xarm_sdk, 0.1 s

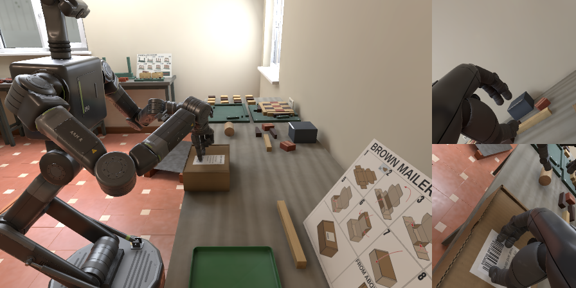R 473 -42 875, 7 -4 -100, 1 100 -4, 36, tips 15 21 124, 23 73 125, 6 72 125, -10 40 66, -22 39 59. L 492 167 951, 76 9 -65, -65 4 -76, 30, tips 15 -24 124, 24 -69 125, 6 -69 125, -10 -40 66, -21 -39 60. Base. Camera 541 -955 1304, -1 92 -39, 100 0 -2
right.set_servo_cartesian([472.6, -41.7, 875.5, -178.0, 4.3, 179.3])
right.set_gripper_position(321)
right.move_thumb(14.9, 21.0, 124.5)
right.move_index(23.4, 72.7, 125.3)
right.move_middle(6.2, 71.9, 124.9)
right.move_ring(-10.4, 40.0, 65.9)
right.move_little(-21.5, 39.2, 59.4)
left.set_servo_cartesian([491.7, 166.6, 950.7, -130.5, 5.3, -87.6])
left.set_gripper_position(269)
left.move_thumb(15.4, -23.9, 124.0)
left.move_index(24.0, -69.2, 125.4)
left.move_middle(6.4, -69.3, 125.1)
left.move_ring(-9.9, -40.3, 65.9)
left.move_little(-21.0, -39.3, 59.7)
base.move(0.0, 0.0, 0.0)

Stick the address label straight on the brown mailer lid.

right.set_servo_cartesian([472.0, -41.6, 867.4, -178.0, 4.1, 179.3])
right.set_gripper_position(320)
right.move_thumb(14.8, 21.1, 124.4)
right.move_index(23.7, 72.1, 125.7)
right.move_middle(6.2, 72.1, 124.9)
right.move_ring(-10.5, 40.0, 66.0)
right.move_little(-21.2, 38.5, 59.3)
left.set_servo_cartesian([491.9, 166.5, 950.5, -130.6, 5.4, -87.6])
left.set_gripper_position(272)
left.move_thumb(15.3, -24.1, 124.0)
left.move_index(23.9, -68.5, 125.3)
left.move_middle(6.3, -69.3, 125.0)
left.move_ring(-10.0, -40.2, 65.4)
left.move_little(-20.7, -39.3, 59.7)
